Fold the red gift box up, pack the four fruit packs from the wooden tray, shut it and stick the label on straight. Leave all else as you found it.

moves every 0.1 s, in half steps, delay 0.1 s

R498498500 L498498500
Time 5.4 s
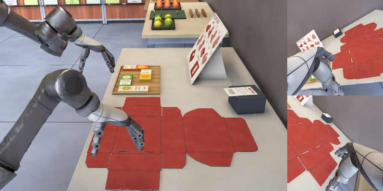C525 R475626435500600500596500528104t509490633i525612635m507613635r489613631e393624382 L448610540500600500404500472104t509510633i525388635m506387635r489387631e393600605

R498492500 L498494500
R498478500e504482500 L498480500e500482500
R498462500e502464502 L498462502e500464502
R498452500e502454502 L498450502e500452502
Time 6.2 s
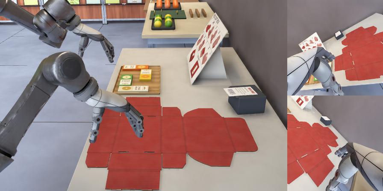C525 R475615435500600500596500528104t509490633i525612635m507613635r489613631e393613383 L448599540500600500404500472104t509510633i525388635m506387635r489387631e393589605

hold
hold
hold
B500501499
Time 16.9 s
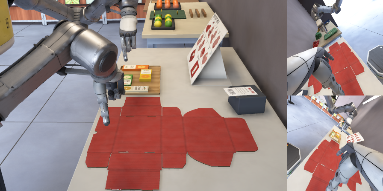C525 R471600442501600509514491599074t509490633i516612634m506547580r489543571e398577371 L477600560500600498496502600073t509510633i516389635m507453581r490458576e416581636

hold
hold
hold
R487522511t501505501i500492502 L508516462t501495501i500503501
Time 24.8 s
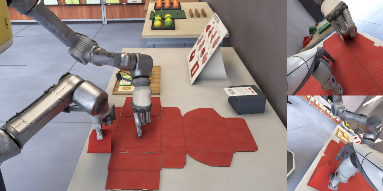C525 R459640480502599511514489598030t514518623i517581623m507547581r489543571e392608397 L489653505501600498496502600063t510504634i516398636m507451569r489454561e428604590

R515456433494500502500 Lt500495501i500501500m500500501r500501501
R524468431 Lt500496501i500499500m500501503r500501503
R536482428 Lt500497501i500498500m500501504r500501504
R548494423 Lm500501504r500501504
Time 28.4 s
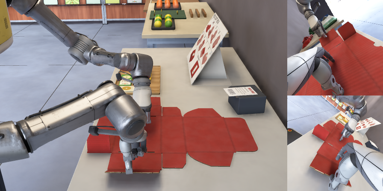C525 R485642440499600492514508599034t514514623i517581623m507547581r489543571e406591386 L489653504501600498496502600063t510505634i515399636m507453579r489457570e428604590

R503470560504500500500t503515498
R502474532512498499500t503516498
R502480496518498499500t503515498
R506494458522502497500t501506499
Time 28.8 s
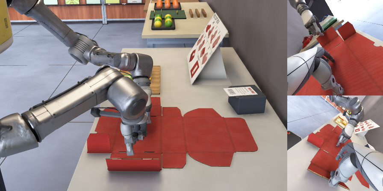C525 R485635445500600499513501599018t516530620i517581623m507547581r489543571e407590386 L489653505501600499496501600063t510504634i516398636m507453579r489457570e428604590

R517506439522502497500t499494501
R538516456516504499500t498490502
R564516489510506499500
R585514522504508500500
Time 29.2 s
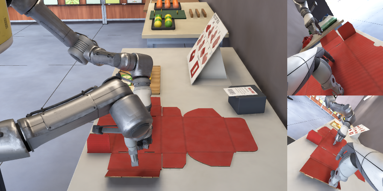C525 R492638438501600510516490598026t515522622i517581623m507547581r489543571e408590386 L489653505501600499496501600063t510505634i516398636m507453579r489457570e428604590

R594514537500508500500
R593520547496506498500t500499500
R583530548496506498500
R563550551
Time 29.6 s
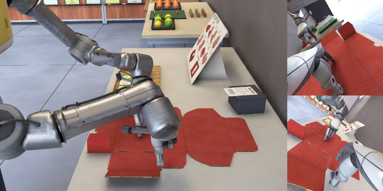C525 R512643447501600510521490597028t515520622i517581623m507547581r489543571e424589400 L489653505501600499496501600063t510505634i516398636m507453579r489457570e428604590

R543562550498504498500
R520546535
R507518516
hold
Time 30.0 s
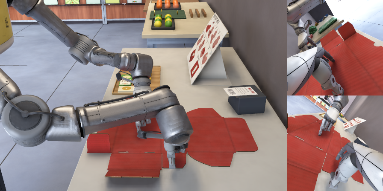C525 R516651453501600509522491597028t515520622i517581623m507547581r489543571e429590409 L489653505501600499496501600063t510505634i516398636m507453579r489457570e428604590

hold
hold
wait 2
R500502500
hold
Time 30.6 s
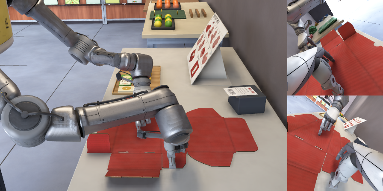C525 R516651453502600509522491597028t515520622i517581623m507547581r489543571e429590409 L489653505501600499496501600063t510505634i516398636m507453579r489457570e428604590

hold
hold
R500518502
R500532502
R500532504
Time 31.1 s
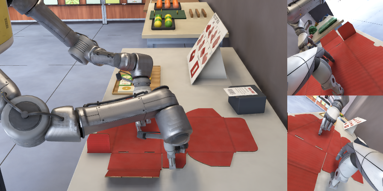C525 R516654453502600509522491597028t515520622i517581623m507547581r489543571e429591410 L489653505501600499496501600063t510505634i516398636m507453579r489457570e428604590

R502518506
R503508514
R501506520
R501506520
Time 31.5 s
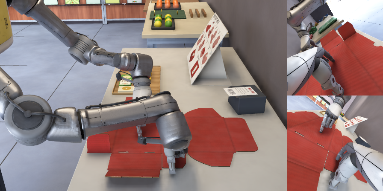C525 R516656455502600508522491597029t515519621i517581623m507547581r489543571e430591412 L489653505501600499496501600063t510505634i515398636m507453579r489457570e428604590

R501504514500500500500
R501498510498500500500t501503501
R501492510494500502500t501505501
R501480512490500503500t501507501
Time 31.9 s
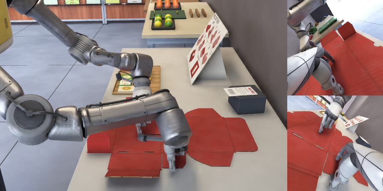C525 R516655456501600506522494597033t514516623i517581623m507547581r489543571e430591412 L489653504501600499496501600063t510505634i516398636m507453579r489457570e428604590

R503468514486500503500
R503460522484500503500t502509499
R503458528484500503500t502510499
R502458538486500503500t502511498
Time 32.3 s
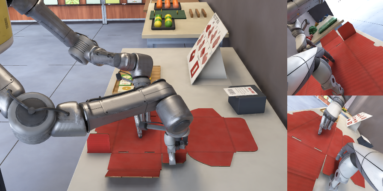C525 R516649458499600497522504597033t514515624i517581623m507547581r489543571e432589412 L489653504501600499496501600063t510505634i516398636m507453579r489457570e428604590

R503460548490500503500t502512498
R503466560t503513498
R503472566502500500500t503515497
R504486570514500499500t503518497
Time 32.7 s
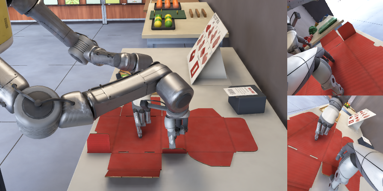C525 R517640466498599490522510597035t513513623i517581623m507547581r489543571e436586415 L489653504501600499496501600063t510505634i515399636m507453579r489457570e428604590

R502504570522500497500t503518498
R501526564526500495500
R501538552526500495500t500503502
R500544542526500495500t499496504
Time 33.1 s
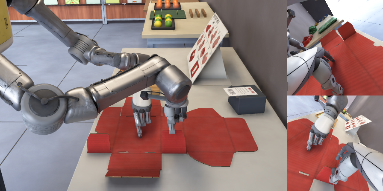C525 R518642481501600505522495597016t517533619i517581623m507547581r489543571e435590420 L489653505501600499496501600063t510504634i516398636m507453579r489457570e428604590

R502544536526500493500t499493503
R499546528524500493500t499492502
R499544520520500495500t499491501
R501534512514500497500t499492501
